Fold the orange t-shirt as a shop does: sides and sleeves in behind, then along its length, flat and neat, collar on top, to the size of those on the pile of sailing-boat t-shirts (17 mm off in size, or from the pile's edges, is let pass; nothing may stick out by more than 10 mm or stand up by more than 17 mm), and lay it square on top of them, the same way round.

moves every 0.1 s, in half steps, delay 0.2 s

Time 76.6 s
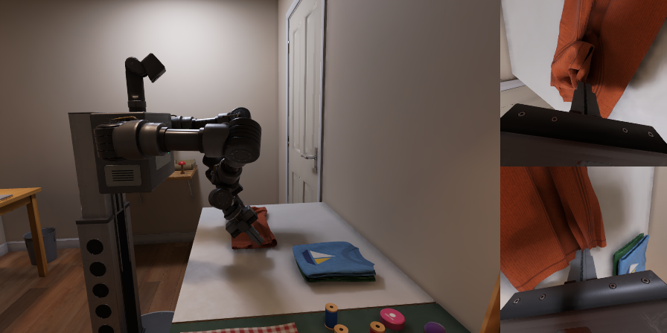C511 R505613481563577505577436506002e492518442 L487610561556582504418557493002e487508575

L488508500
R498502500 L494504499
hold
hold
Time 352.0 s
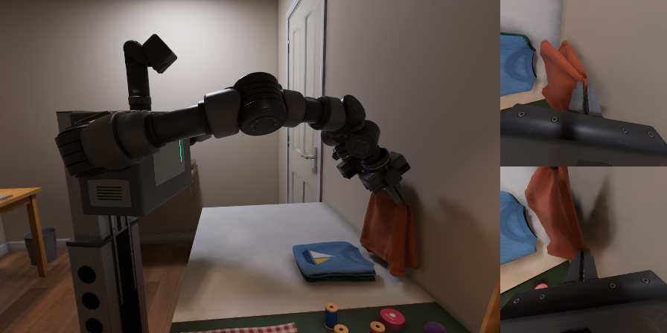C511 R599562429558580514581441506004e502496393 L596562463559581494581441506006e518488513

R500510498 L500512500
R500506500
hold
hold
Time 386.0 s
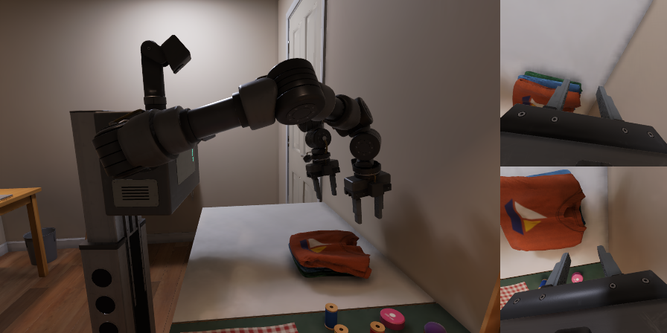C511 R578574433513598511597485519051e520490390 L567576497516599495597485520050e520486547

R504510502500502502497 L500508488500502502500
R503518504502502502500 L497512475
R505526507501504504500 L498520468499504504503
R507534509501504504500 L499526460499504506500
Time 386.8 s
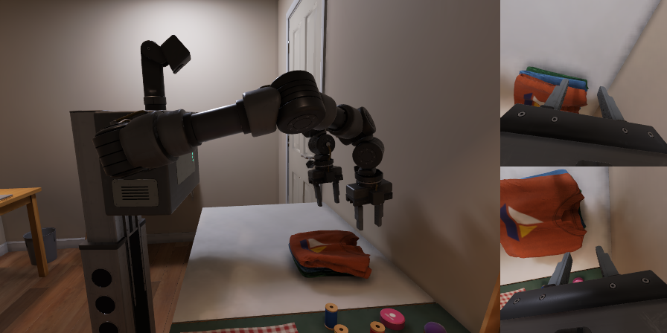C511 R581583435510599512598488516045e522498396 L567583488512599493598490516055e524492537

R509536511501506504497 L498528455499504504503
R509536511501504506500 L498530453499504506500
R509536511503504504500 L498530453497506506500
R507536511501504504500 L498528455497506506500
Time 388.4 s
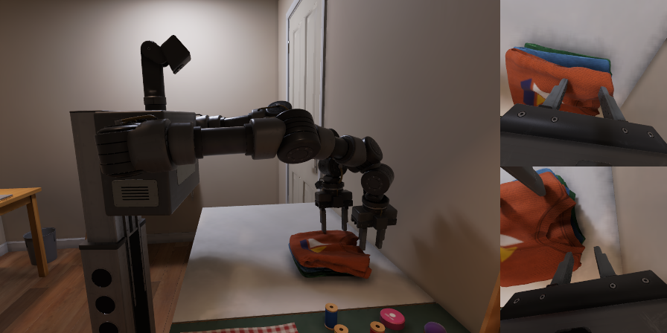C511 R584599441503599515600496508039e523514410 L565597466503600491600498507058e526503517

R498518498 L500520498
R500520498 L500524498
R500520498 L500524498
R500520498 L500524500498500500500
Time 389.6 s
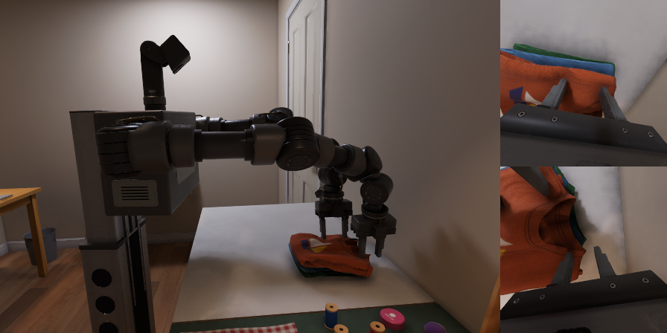C511 R584606440503599515600496508039e524518410 L566605466503599489600498508058e527509516

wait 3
L500504500500500500503
hold
hold
L498502500502500500497
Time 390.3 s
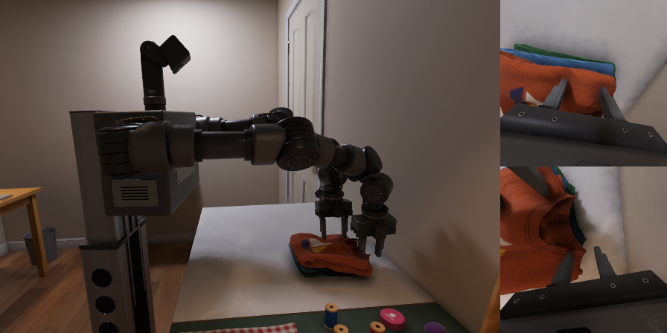C511 R584606440503599515600496508039e524518410 L566605466503599489600498508061e527509516

hold
L500504500
hold
hold
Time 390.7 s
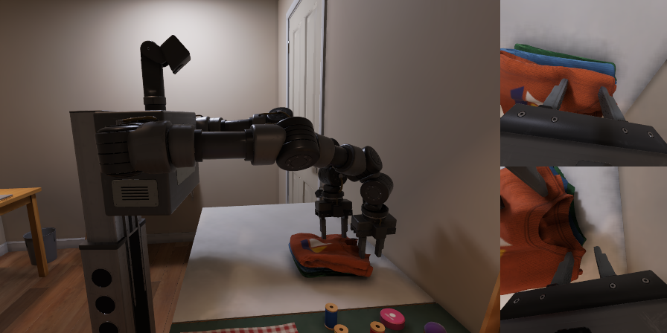C511 R584606440503599515600496508039e524518410 L565605466502599490600498508058e527509516

hold
L500502500500500500503
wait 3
L500504502500500498497
hold
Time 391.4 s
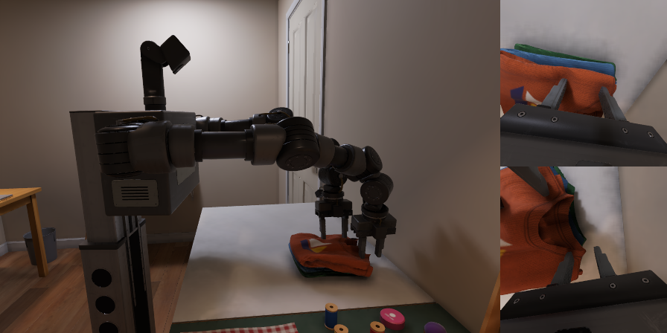C511 R584606440503599515600496508039e524518410 L565605466502599490600499508060e526509516

hold
L500504500500500500509
hold
hold
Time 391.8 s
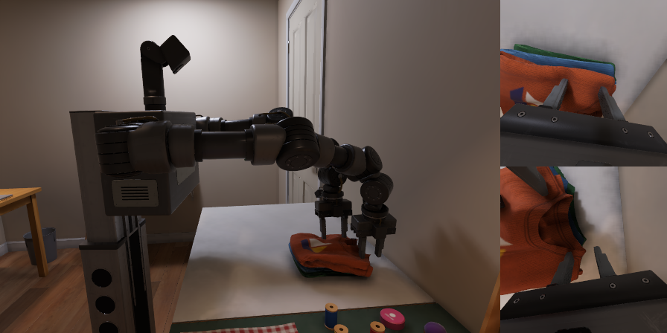C511 R584606440503599515600496508039e524518410 L565605466503599490600498508058e527509517

hold
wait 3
L499502504
L499504506
L499504510
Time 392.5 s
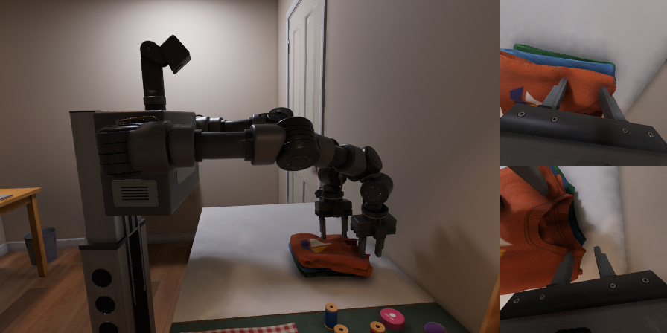C511 R584606440503599515600496508039e524518410 L565605466503599489600498508059e527509517

L498504514
L500504516
L500504514
L498504514
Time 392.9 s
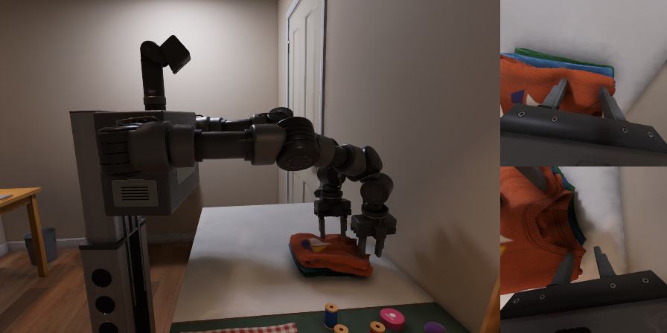C511 R584606440503599515600496508039e524518410 L565605469503599489600498508060e527509519

L498502514
L500502516
L500504516
L500504514
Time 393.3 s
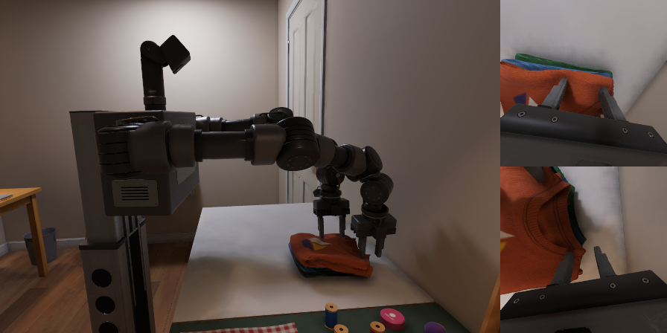C511 R584606440503599515600496508039e524518410 L565605471503599489600498508060e527509522

L498504512
L499502510
hold
L501502504
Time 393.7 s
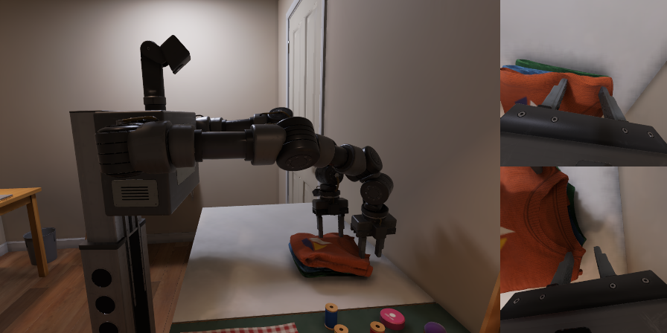C511 R584606440503599515600496508039e524518410 L565606474503599489600498508059e527509524

hold
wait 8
L500490500
L500476500
L502464500
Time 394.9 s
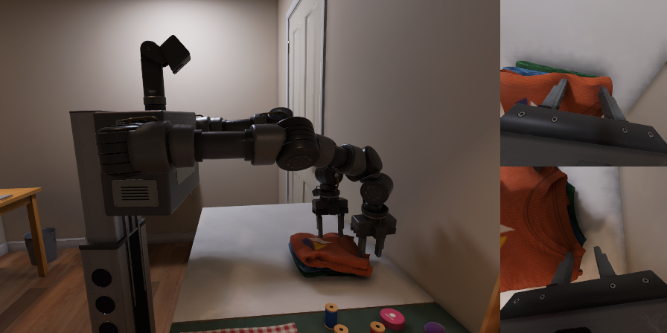C511 R584606440503599515600496508039e524518410 L565606474503599489600498508060e527509525

L504458501500500500492
L510462499498500500495
L519470496498500500489
L531476496498500500500
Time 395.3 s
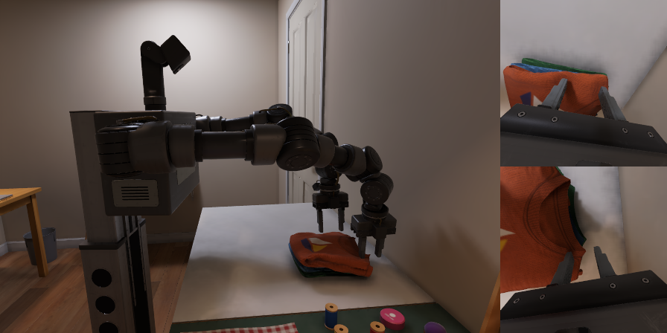C511 R584606440503599515600496508039e524518410 L565598474503599489600498508054e527504526

L541480493498500500488
L553484493496500498500
L558488491496500498500
L553492493
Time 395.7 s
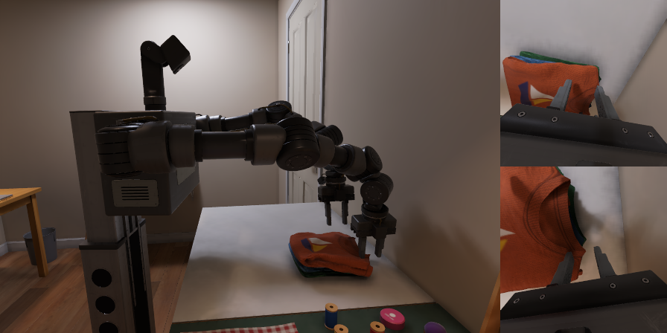C511 R584606440503599515600496508039e524518410 L572593473503599488600498508043e526503521

L541498493
L525500495
L508500497498500498497
hold
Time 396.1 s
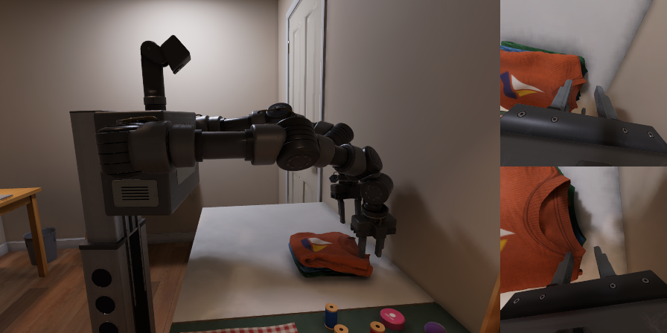C511 R584606440503599515600496508039e524518410 L582592471504599486600497508043e525507511

hold
hold
hold
hold
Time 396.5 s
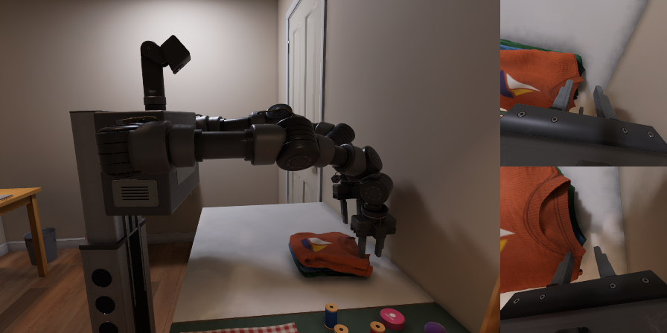C511 R584606440503599515600496508039e524518410 L582592472505599485600496508040e526506513

hold
R500500500 L500502498500500502500
R498496500500502502503 L499506496499500504503
R498492500501502504500 L497512494499500506500
R498490500501500506505 L493518491499500508505
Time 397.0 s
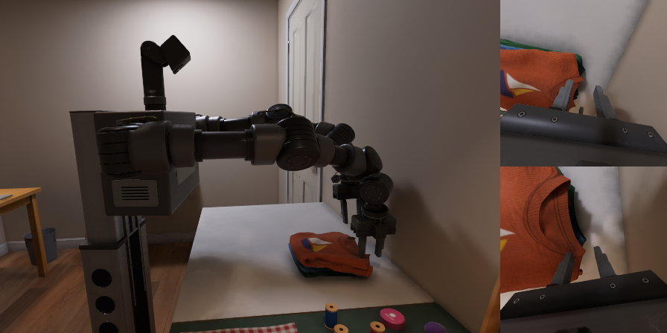C511 R584606440503599515600496508039e523518410 L582592471504599485600497508040e526507511

R498492500499498508500 L493520491497500510500
R496496501499498508500 L495520493497500510500
R496498501501500508500 L495520495497500510500
R494500499501500510500 L497520496499502508500
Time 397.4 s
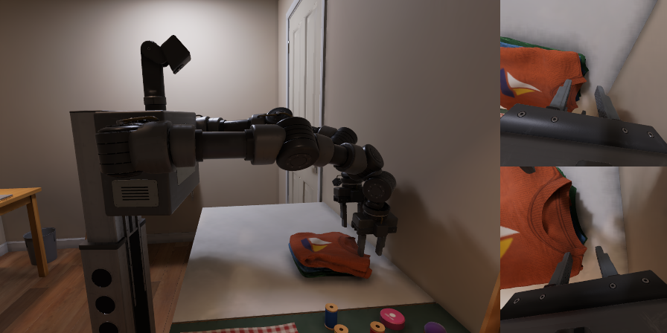C511 R583604440498599515600501508044e523519415 L581596470498599484600503508045e525512506

R494502499501500508500 L497522496
R496504501499498506503 L498524498500500502500
R500506500500500502500 L500524500
R500510502 L500524502
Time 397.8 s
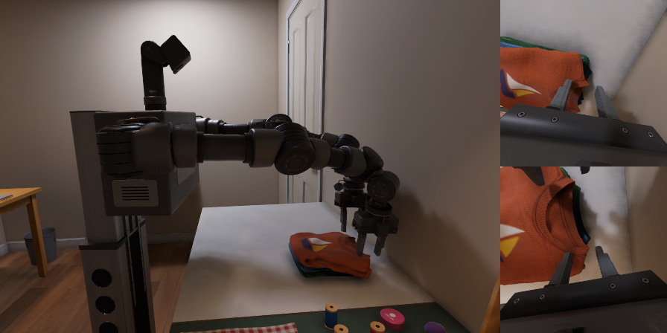C511 R583604440492598516599507508044e522522419 L581600469493598483599508507045e524517502

R500510498 L500518502
R498510498 L500512500
L500506498
hold
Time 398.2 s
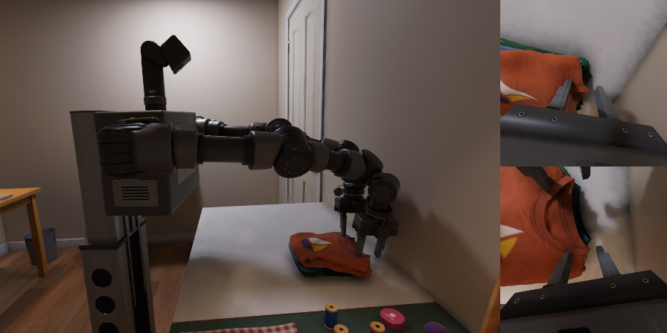C511 R582606440491598516599508508047e522524419 L581605469493598483599508507045e524520502

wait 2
R500502500 L500500500
L500502500
R500504500 L500504500
L498506500
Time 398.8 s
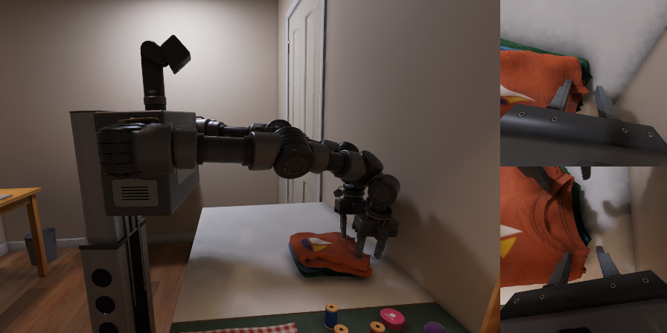C511 R582606440491598516599508508047e522524419 L581605469493598483599508507045e524521501

R500504500
L500504498
L500504498
hold
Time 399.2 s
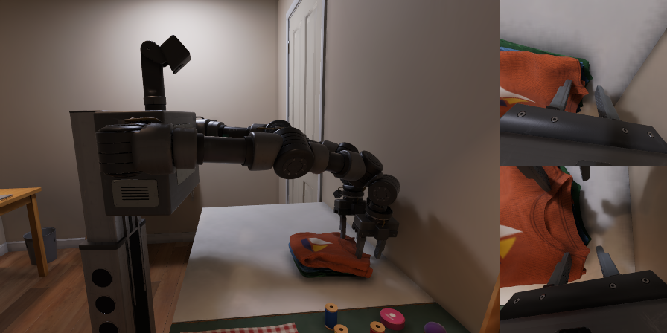C511 R582607440491598516599508508047e522524419 L581606469493598483599508507045e524522501

L500504500
hold
R500506500
hold
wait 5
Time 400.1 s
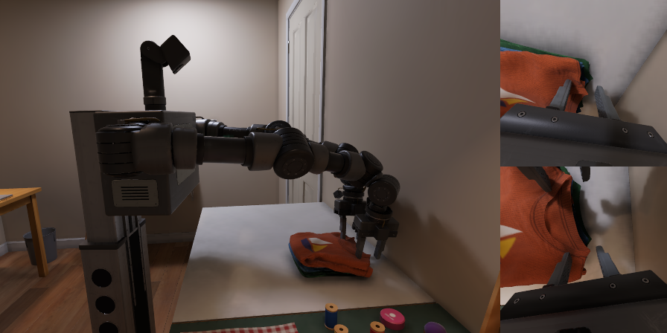C511 R582607440491598516599508508047e522524419 L580606469493598483599508507044e524522501

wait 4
R500504500500500500494 L500502498500500500497
R498504500 L498504498
R496504499500500500489 L496504499500500500494
R494504499 L494504499
R496504499500500500492 L496504499500500500495
R496504499 L496504499
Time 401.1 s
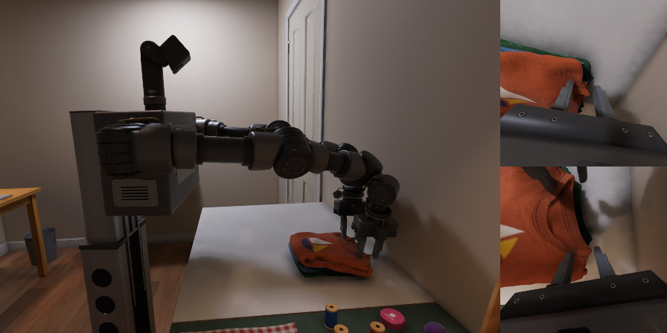C511 R581606440491598516599508508036e522524418 L580606469493598483599509507036e524521502

R496504499500498498496 L496504499500500498492
R496504499 L494504499
R496504499500500500494 L496504499500500500496
R494504499 L496504499
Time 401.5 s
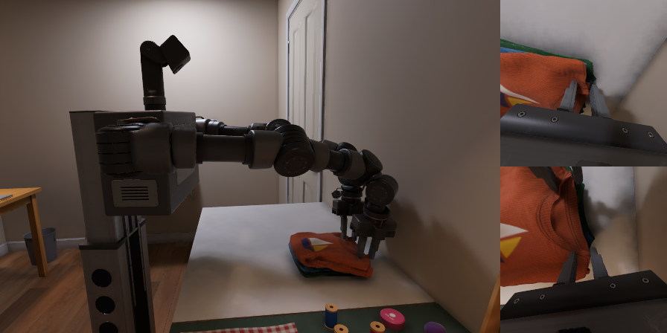C511 R580606440491598516599508508024e522522416 L578606468493598483599508507023e525520504

R496504499 L496504499
hold
hold
hold
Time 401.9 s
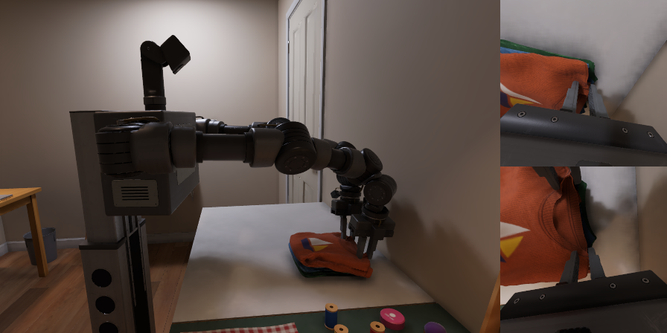C511 R580606440491598516599508508019e523521415 L578606468493598483599508507019e525519505

R498504500500500500503 L498506498
hold
hold
hold
R498504500500500500497
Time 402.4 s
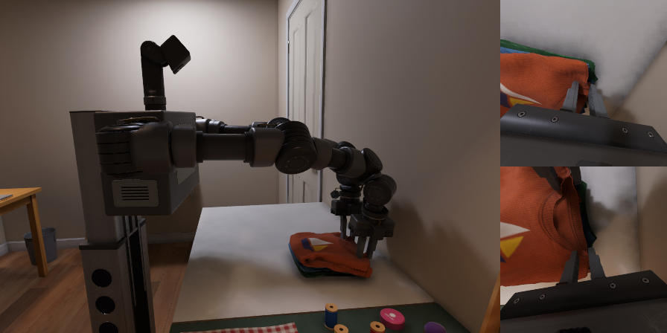C511 R579606440491598516599508508022e523521415 L578606468493598483599508507019e525519505

hold
R500504500500500500490
R500504500
R502506500500500500509
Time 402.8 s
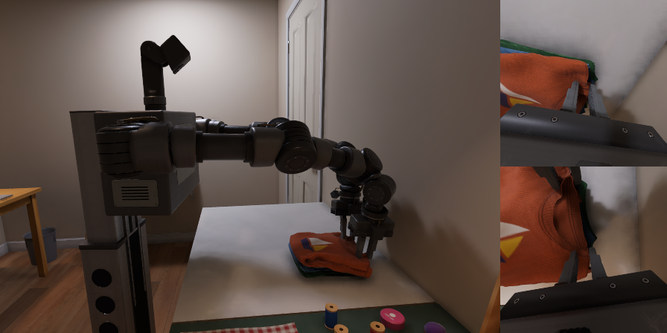C511 R579606440491598516599508508014e523520414 L578606468493598483599508507019e525519505

hold
hold
hold
hold
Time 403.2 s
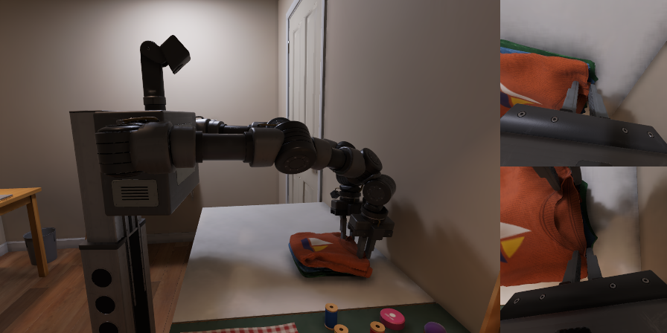C511 R579606440491598515599508507021e523521415 L577606468493598483599508507019e525519505

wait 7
R500504500500498500490 L500504500500500500495
R498504500500498500490 L498504500
R496504499 L496504499500500500491
R496504498500500500496 L494504499
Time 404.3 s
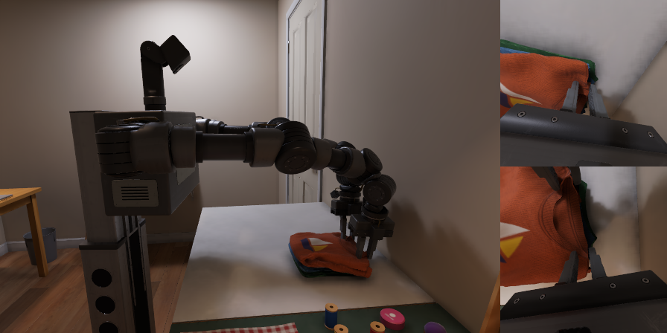C511 R579606440491598515599508508020e523521415 L577606468493598483599508507015e525519505

R496504499 L496504499500500500497
R496504499500500500497 L496504499
R494504497500500500495 L494504499500500500495
R496504498
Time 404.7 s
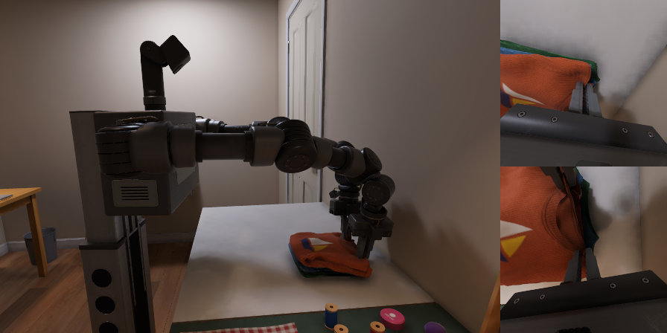C511 R578606440491598515599508508006e523519413 L576606468493598483599508507005e525518507

hold
hold
hold
R500502500
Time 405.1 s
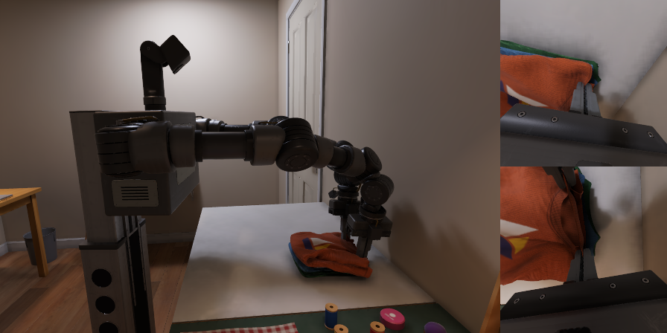C511 R578606440491598516599508508003e523519412 L576606468493598483599508507003e525518508

hold
hold
L498502500
R500504500
L500504498
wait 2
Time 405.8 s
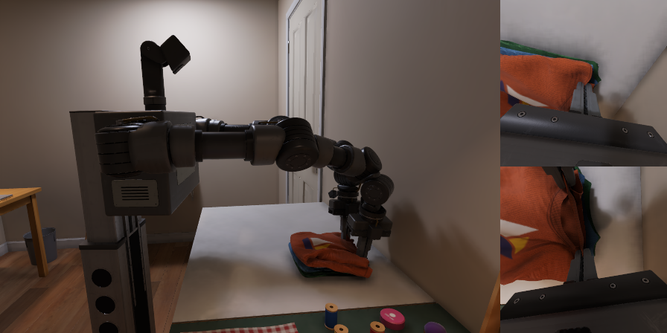C511 R578606440491598516599508508003e523519412 L576606468493598483599508507003e525518508

hold
hold
hold
R500502498
hold
R500504500
R500504500
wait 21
R500502500
hold
hold
hold
hold
R500504498
hold
hold
hold
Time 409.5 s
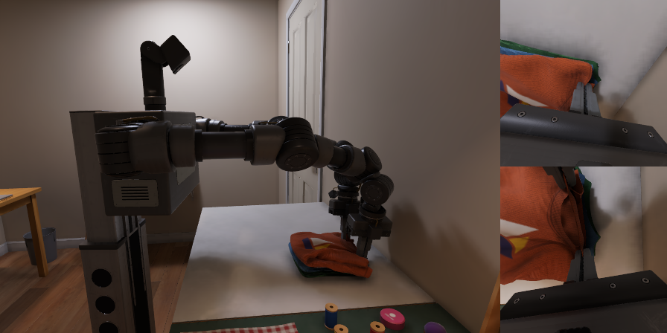C511 R577606440491598516599508508003e523518412 L576606468493598483599508507003e525518508

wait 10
R500494500 L498494500
R498484500500500498500 L496484499500500498500
R496468499 L494468499
R494456497501500496500 L492456501501500496500
R490446497 L488446500
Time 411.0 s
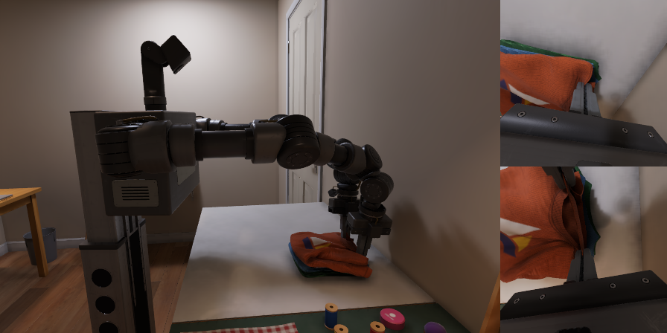C511 R577603440492598516599507508003e524515409 L575603468494598483599507507003e526515510

R486444498501500496500 L484444500499500496500
R484442500499500496500 L482444500501500496500
R480442497501500496500 L480444499501498496500
R476444499501500496500 L476446497501498496500
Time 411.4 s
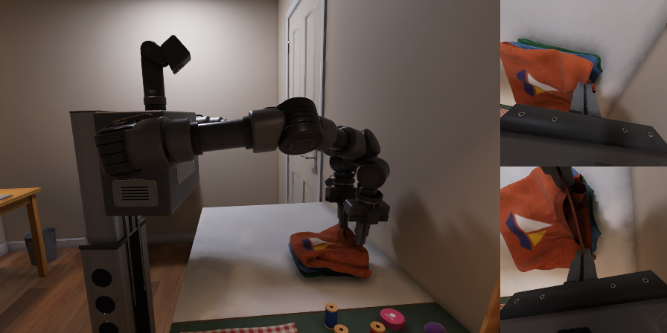C511 R575592439495599515600504508003e523505401 L572592468497598483600504507003e526505517

R472446496501500494500 L472446496501500494500
R470450498 L468448496
R468452496501500496500 L468450498501500496500
R464454497501502496500 L466454498e491460527
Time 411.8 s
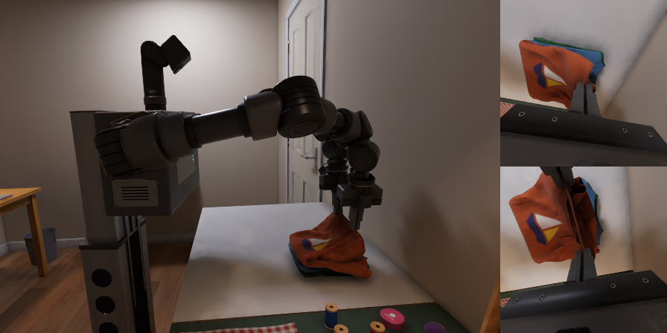C511 R569580439498599516600500508003e521496392 L567580467501599483600500508003e525497524

R460456497 L462458499500500498500
R460460497500500498500 L460462497500500498500
R464468497 L462466497500500498500
R472476498 L470476496500500498500
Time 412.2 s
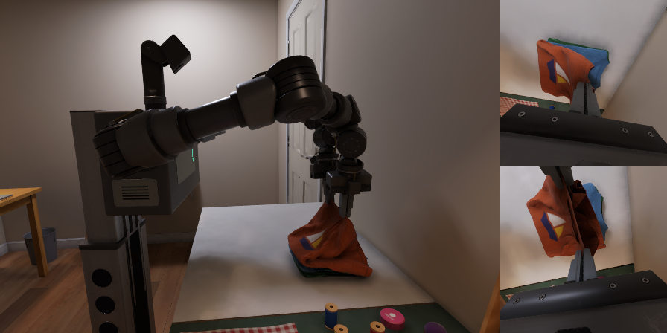C511 R562571438501599516600498507003e518489384 L559572467503599484600498508003e524490529

R478484497500500500500 L480484499
R488492498 L490492499
hold
hold
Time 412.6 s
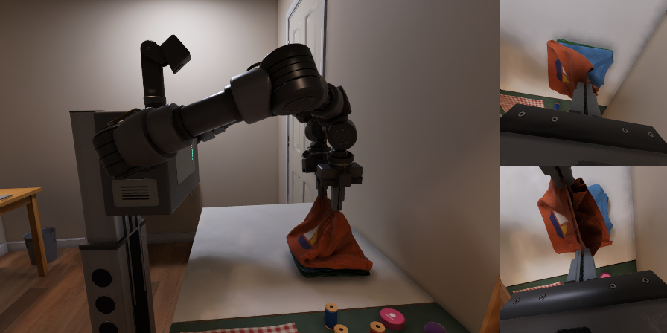C511 R557568438502599516600497507003e517486380 L555568467504599484600497508003e523487531

hold
hold
hold
hold
R506506501 L506506501
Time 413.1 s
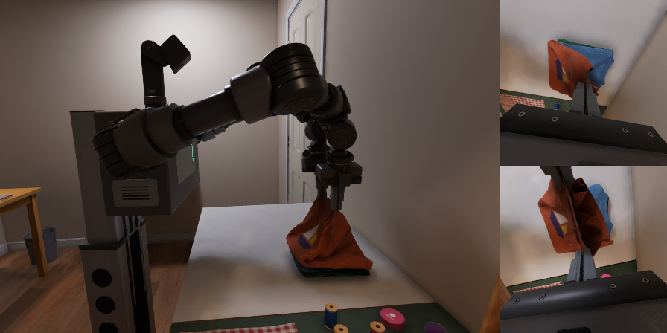C511 R557568438502599516600497507003e517486380 L555568467504599484600497508003e523487531

R514514502 L514516502
R524526503 L524528503
R532536504500500502500 L532536504500500502500
R534544504 L534544504
R534548504500500502500 L533548506498500502500
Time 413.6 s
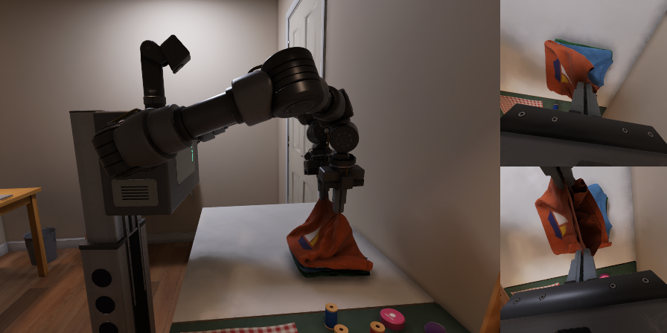C511 R560571438501599516600497508003e519489383 L558572467504599484600497508003e524491529

R532548504500500502500 L531548506498500502500
R530548506500500502500 L530550506500500502500
R528550505500500502500 L530552504500500502500
R528552504500500502500 L530552504500500502500
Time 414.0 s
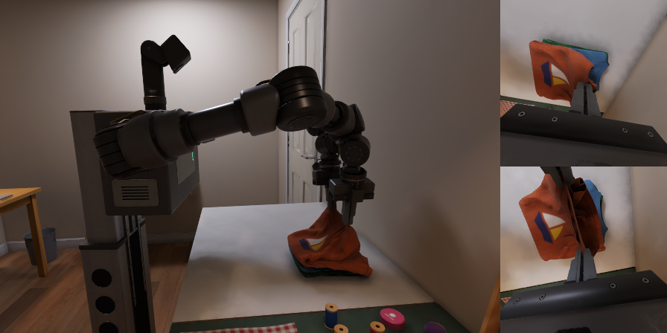C511 R567581439499599516600500508003e522497391 L565582468501598483600500508003e526499526

R526554503500500502500 L524554503500500502500
R522554505499500504500 L520554504500500502500
R516552504 L516552504500500502500
R510548503 L510550503500500502500
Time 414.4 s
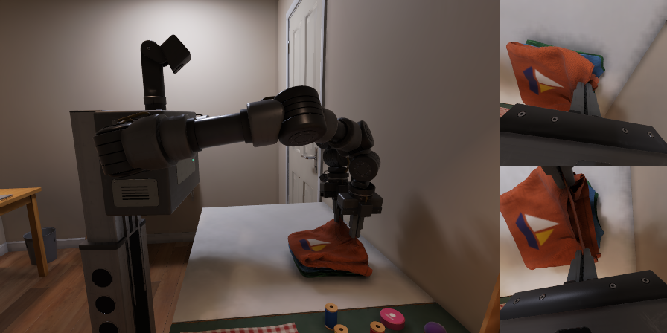C511 R573592440497599516600502508003e523506399 L571593469499598483600502508003e527507521

R504540501500500500500 L504542501500500502500
R502528500 L502528500
R502514500 L502514500
hold
